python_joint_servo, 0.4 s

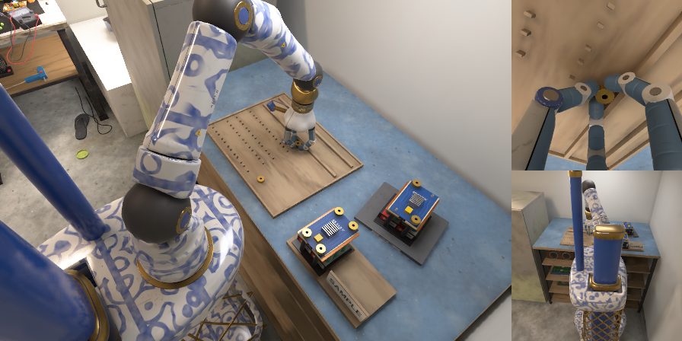R joints -31 44 -21 98 22 42 3, 528 129 872, -1 0 -100, 100 -7 -1, 13, tips 0 -6 146, 16 9 146, -17 9 146. Torso joints 567. Base. Camera 16 -317 1597, 38 48 -79, 79 -61 2
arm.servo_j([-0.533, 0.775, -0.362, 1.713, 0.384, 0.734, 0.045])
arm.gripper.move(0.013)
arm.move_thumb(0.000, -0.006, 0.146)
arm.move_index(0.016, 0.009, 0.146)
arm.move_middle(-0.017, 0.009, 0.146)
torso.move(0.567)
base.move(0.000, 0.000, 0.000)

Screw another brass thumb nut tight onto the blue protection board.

arm.gripper.move(0.000)
arm.move_thumb(0.000, -0.004, 0.144)
arm.move_index(0.011, 0.007, 0.144)
arm.move_middle(-0.011, 0.007, 0.144)
